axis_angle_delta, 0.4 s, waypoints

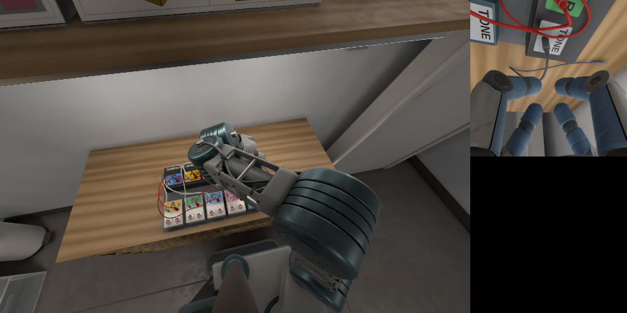R 77 520 161, 44 23 -87, 39 82 42, 30, tips 0 -25 158, 24 0 157, 0 23 157, -24 0 157. Base. Head 78 60. Camera -47 228 696, 10 49 -87, 98 -21 0

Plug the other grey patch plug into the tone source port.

position: 6.1 0.2 0.1; rotation: -0.60 0.00 0.80 38.0; gripper: 2.8; thumb: 0.0 0.2 -0.1; index: 0.1 0.0 0.0; middle: 0.0 0.0 0.0; ring: 0.0 0.0 0.0
base: 0.0 0.0 0.0
